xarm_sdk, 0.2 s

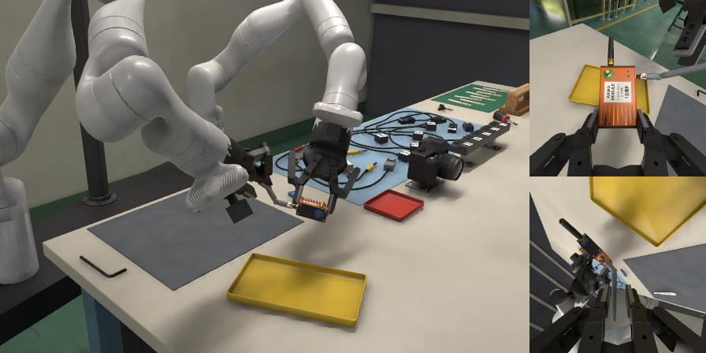R 567 -196 173, 5 78 -62, -72 -40 -57, 22. L 617 -74 110, 18 -77 -61, -92 -35 18, 49. Camera 973 -827 520, -48 78 -41, 85 53 2
right.set_servo_cartesian([566.6, -196.0, 173.1, -137.4, 32.7, -34.2])
right.set_gripper_position(221)
left.set_servo_cartesian([616.9, -74.5, 109.8, 163.2, -50.5, -55.7])
left.set_gripper_position(489)

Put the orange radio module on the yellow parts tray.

right.set_servo_cartesian([558.9, -209.9, 177.4, -138.2, 30.3, -38.2])
right.set_gripper_position(2)
left.set_servo_cartesian([613.6, -76.5, 109.8, 159.7, -49.4, -48.5])
left.set_gripper_position(395)
